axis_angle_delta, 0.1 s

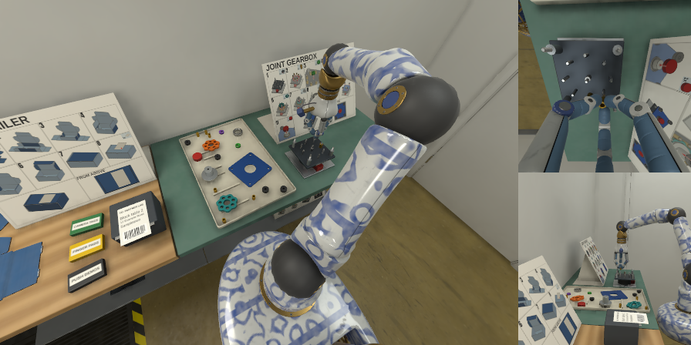R 417 -319 109, 0 0 -100, 87 -50 0, 7, tips 0 -13 147, 8 4 147, -11 6 146. Base. Camera 6 118 612, 54 -27 -80, -45 -89 0

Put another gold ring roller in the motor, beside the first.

position: 0.0 0.0 -0.9; rotation: 0.41 -0.69 -0.59 0.1; gripper: 0.0; thumb: 0.0 0.4 -0.2; index: -0.4 -0.3 -0.2; middle: 0.5 -0.4 -0.3
